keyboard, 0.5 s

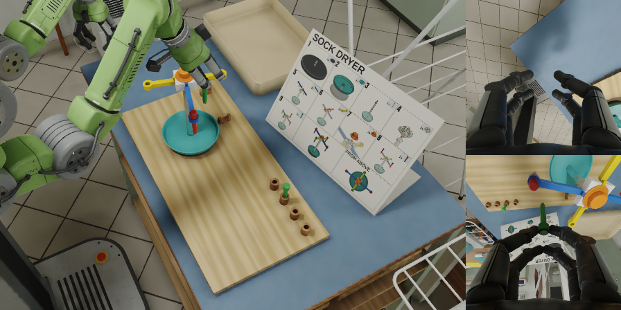R -47 762 795, 39 90 21, -42 -3 91, 13, tips 18 -13 146, 18 15 146, -18 5 143, -18 -7 143. L -389 953 1135, 0 100 0, 99 0 -12, 31, tips 19 24 147, 18 -24 147, -18 -24 147, -18 24 147. Base. Camera 1108, 0 80 60, 100 0 0

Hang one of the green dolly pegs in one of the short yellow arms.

R> a115 r8 w61 q13 l3 x12 L> x1
